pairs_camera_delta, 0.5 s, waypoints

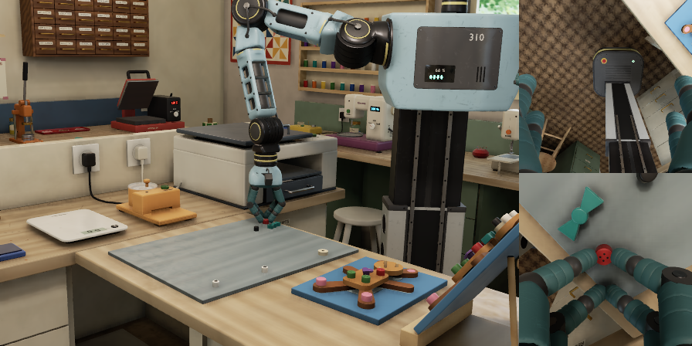R 13 110 1575, -2 98 20, -99 0 -10, 10, tips 18 -14 130, 19 12 131, -19 6 130, -19 -6 130. L 566 -177 1160, -2 98 21, -100 -3 3, 112, tips 19 66 131, 19 -66 131, -19 -66 131, -19 66 131. Base. Camera 455, 2 -98 -21

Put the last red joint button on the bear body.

R: position x=+15 y=-41 z=-35 rotation rx=+0.0 ry=+1.0 rz=+0.2 grip=-10 thumb thumb_x=+0 thumb_y=+7 thumb_z=-2 index index_x=+0 index_y=-10 index_z=-5 middle middle_x=+0 middle_y=-10 middle_z=-5 ring ring_x=+0 ring_y=+9 ring_z=-5 | L: position x=+0 y=+0 z=+0 | base forward=+0 left=+0 turn_left=+0.0
